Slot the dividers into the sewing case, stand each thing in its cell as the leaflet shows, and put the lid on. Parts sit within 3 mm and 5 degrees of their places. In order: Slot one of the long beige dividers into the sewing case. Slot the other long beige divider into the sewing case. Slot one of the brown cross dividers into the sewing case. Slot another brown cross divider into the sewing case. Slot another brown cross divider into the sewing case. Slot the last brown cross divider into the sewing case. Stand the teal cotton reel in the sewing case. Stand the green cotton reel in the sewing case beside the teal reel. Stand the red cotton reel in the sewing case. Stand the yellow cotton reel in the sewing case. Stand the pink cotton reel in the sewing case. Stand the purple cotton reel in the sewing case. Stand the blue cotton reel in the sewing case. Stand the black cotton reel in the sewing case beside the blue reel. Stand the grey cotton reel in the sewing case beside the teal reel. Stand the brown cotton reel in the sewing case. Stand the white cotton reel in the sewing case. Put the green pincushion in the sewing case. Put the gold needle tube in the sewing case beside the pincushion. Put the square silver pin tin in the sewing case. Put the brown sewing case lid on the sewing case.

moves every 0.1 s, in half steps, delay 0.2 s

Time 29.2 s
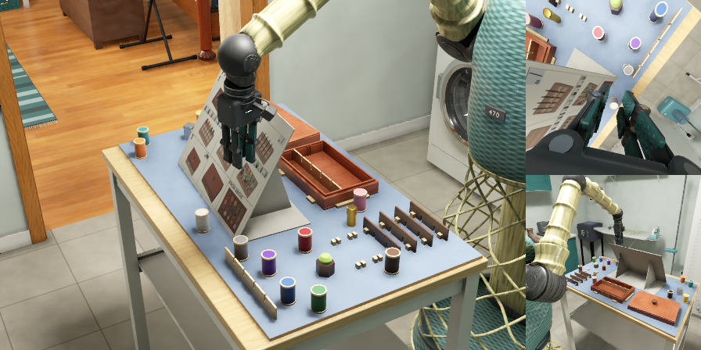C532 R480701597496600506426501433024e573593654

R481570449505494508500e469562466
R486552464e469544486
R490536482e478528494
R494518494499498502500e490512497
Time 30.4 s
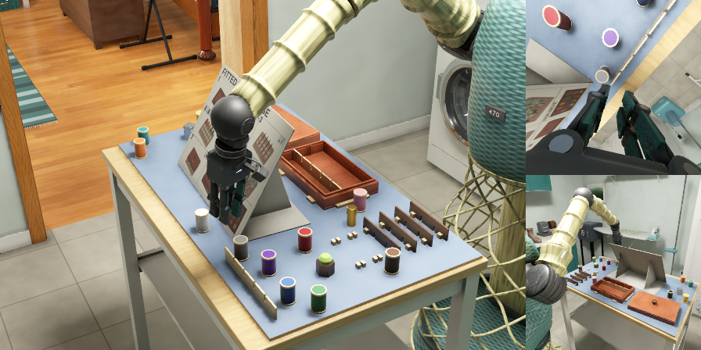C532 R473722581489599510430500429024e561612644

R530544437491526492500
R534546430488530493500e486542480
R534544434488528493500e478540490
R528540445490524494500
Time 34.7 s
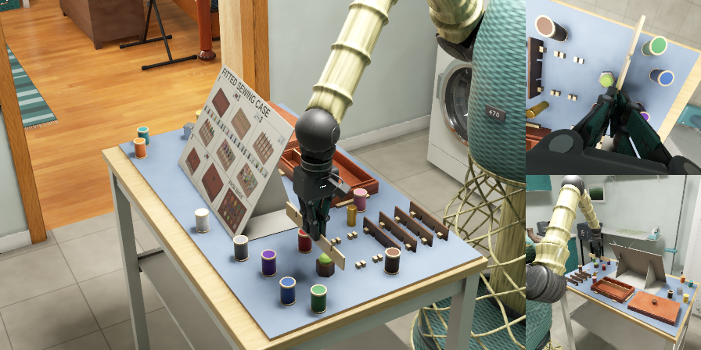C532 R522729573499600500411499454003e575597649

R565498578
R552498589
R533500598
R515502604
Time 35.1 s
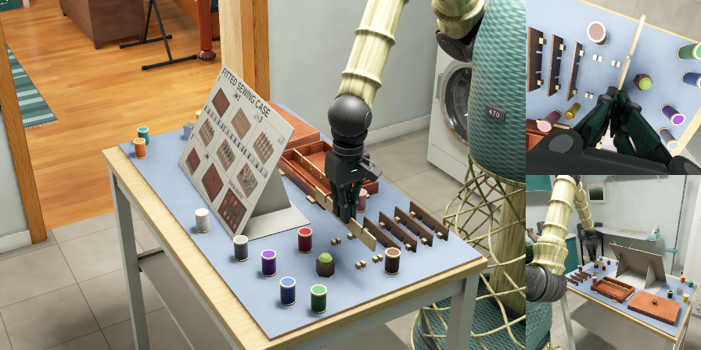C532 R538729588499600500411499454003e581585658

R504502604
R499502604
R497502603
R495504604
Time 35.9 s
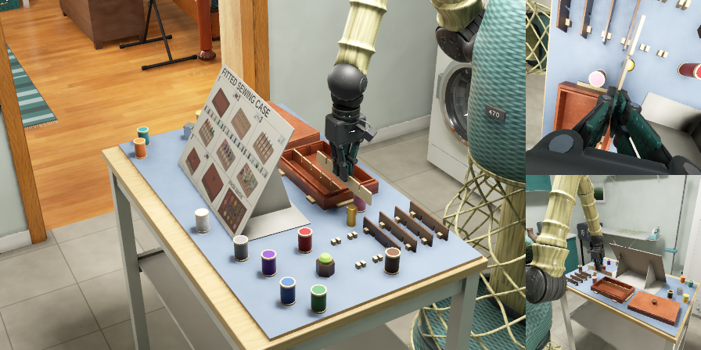C532 R540730634500600499411499454003e580572684

R493508603e489488554
R492510600e488492551
R493514591e488496544
R495514576e488498532
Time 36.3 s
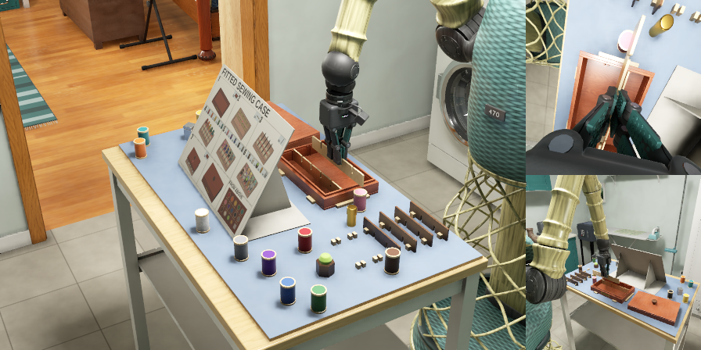C532 R539732657500600499411499454003e577568697

R497518549e487504511
R496518526e487508495
R498512508e492506490
Re499502495
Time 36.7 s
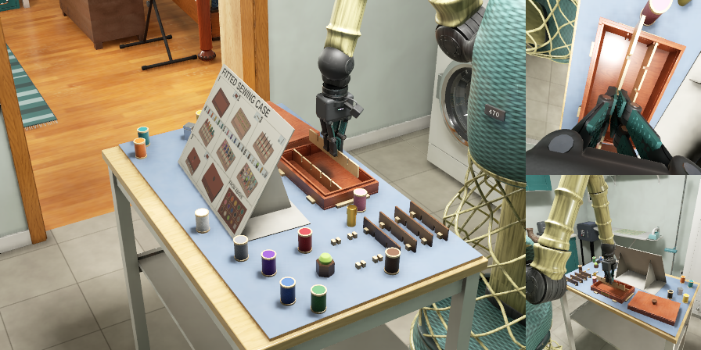C532 R538736671500600500411499454003e574568705

hold
hold
R500500500
hold
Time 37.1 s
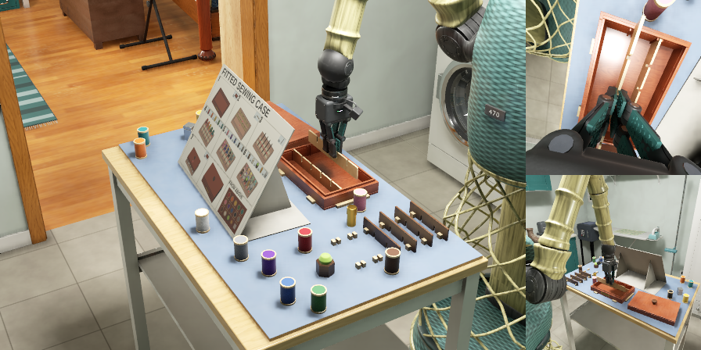C532 R538737672499600500411499454003e573569704

hold
hold
hold
R499506502
R500512504503498502500
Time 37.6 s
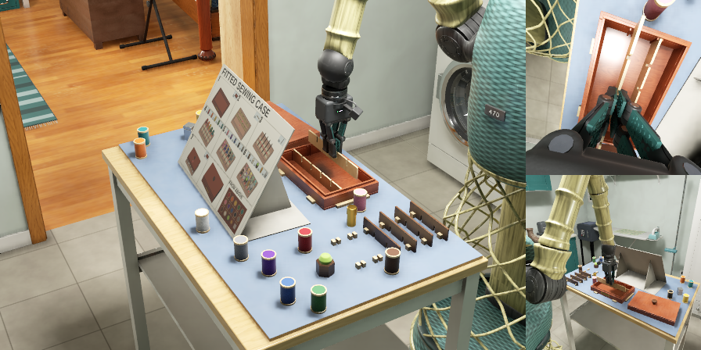C532 R538737672499600500411499454003e573569704

R500514504
R501510498503500502500
R503506495
R504504493
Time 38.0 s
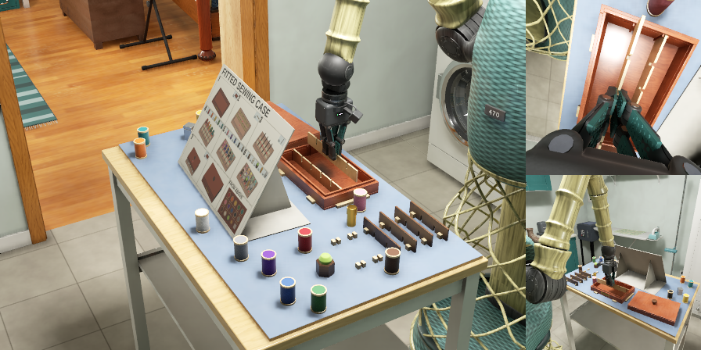C532 R537739672499600502411500454003e572570701

R503506495498500499500
R501510498495500497500
R500508500
hold
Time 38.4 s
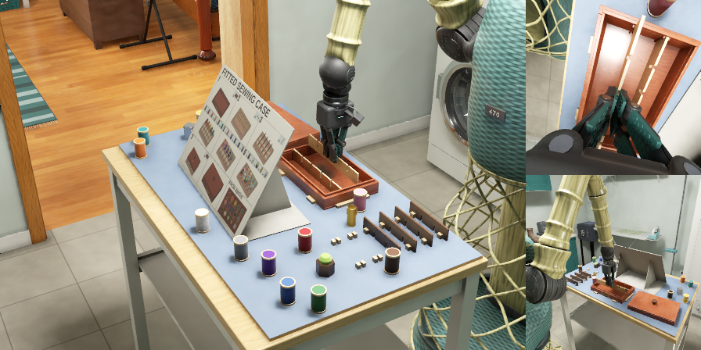C532 R538740671499600502411500454003e572571698

hold
hold
R500514500
R499526502498500499500
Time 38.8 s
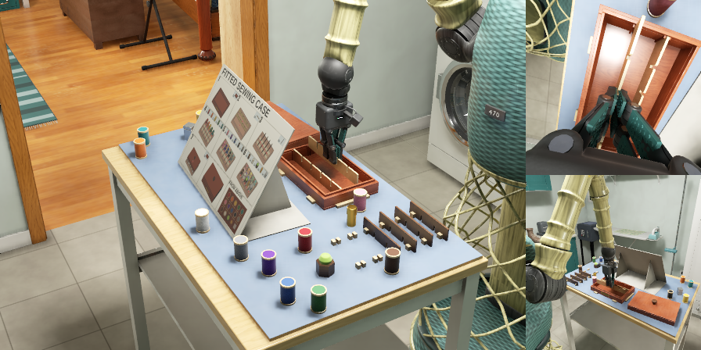C532 R538741671499600501411500454003e570571700

R500528500
R500522500
R502516501
R502512501
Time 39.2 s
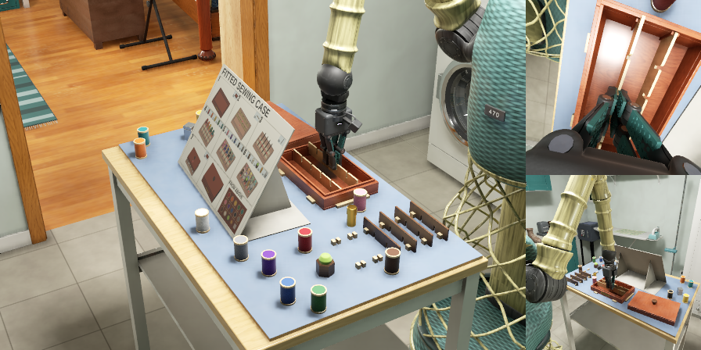C532 R538746671500600500411500454003e566574698

hold
hold
R500502500500500500518
hold
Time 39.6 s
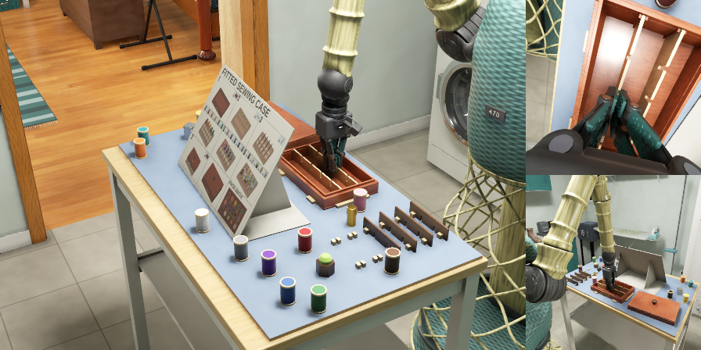C532 R538748672500600500411500454003e564576696

hold
hold
hold
hold
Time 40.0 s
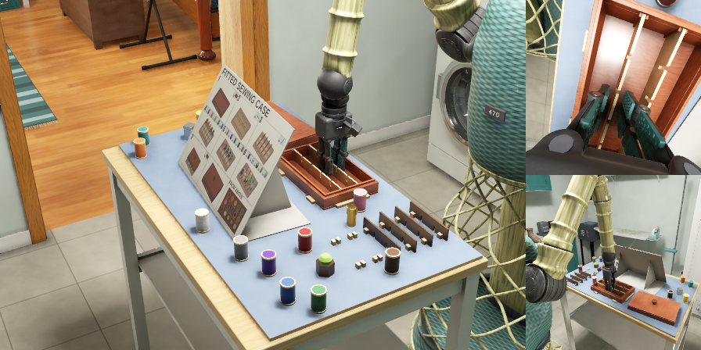C532 R538749672500600500411500454024e564576696

R500478500
R502458497
R515450479
R529456459
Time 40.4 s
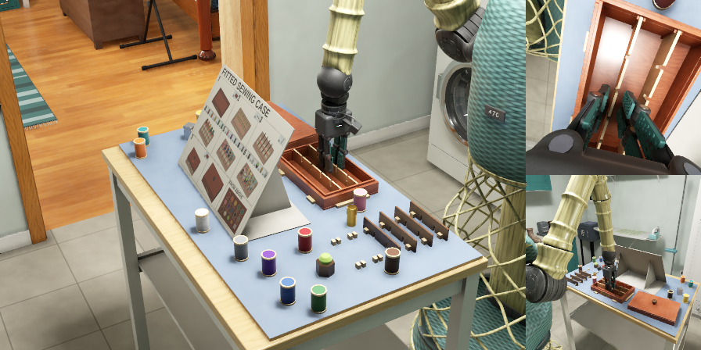C532 R537746671500600500411500454024e565575697

R540474436e548484470
R549490420e542496448
R553498415e537502441
R555498414e536502442
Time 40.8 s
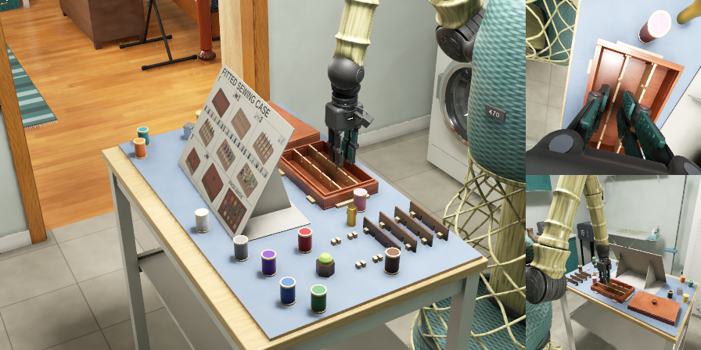C532 R545738661499600500411500454024e575569697

R555500414e534504446
R555500414e535508449
R554500416e537508450
R553500415e536510451
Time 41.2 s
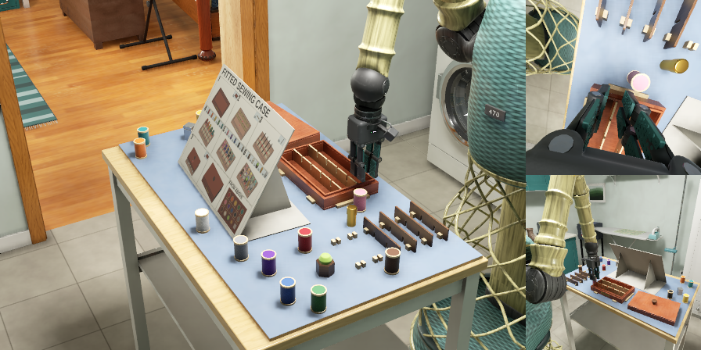C532 R557738643499600501411500454024e585570683

R554500413e535512453
R553500415e535512456
R546500425e532512461
R539500437
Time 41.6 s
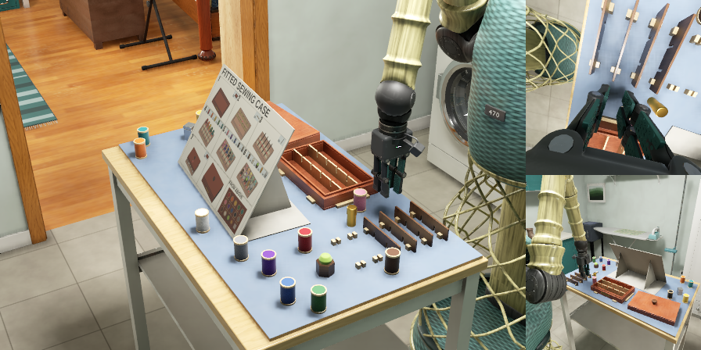C532 R568738624499600501411500454024e594572671

R530500453
R518500469e499506490
R509500484
hold
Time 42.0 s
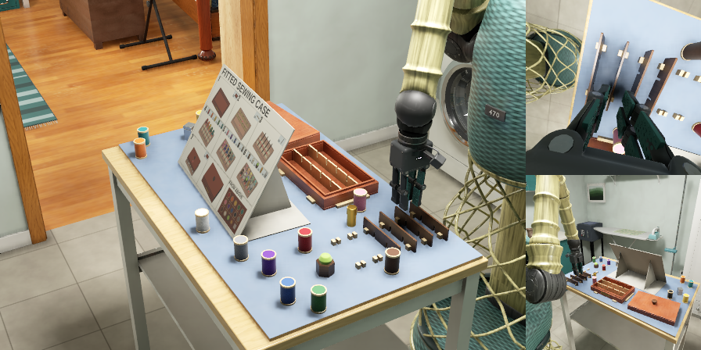C532 R576738612500600501411500454024e601574663

hold
hold
hold
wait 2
R501528505e474514489
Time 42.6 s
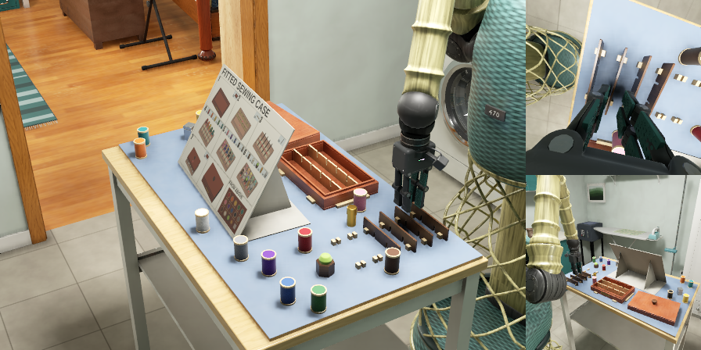C532 R577738611500600500411500454024e600575663

R502554508e451530476
R500558504e453534473
R499546502e468528476
R502524501e483516485
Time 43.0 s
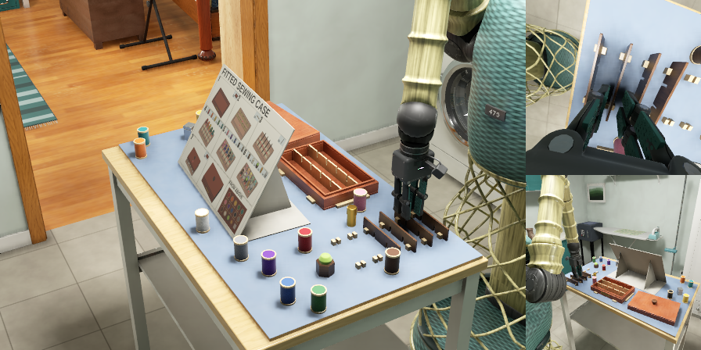C532 R577745612500600500411500454024e595578661

hold
hold
hold
R502500501500500500476
hold
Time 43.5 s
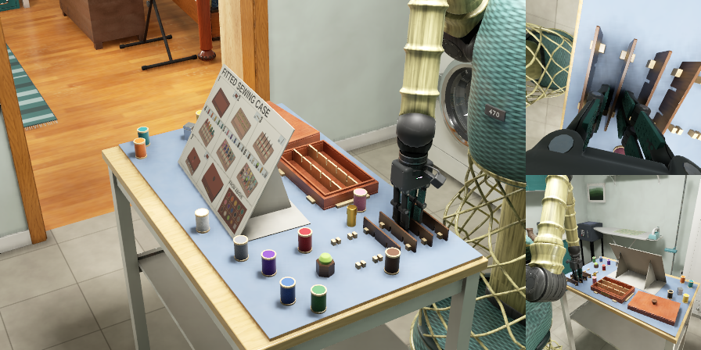C532 R577750612500600500411500454024e590582657

R500500500
hold
hold
hold
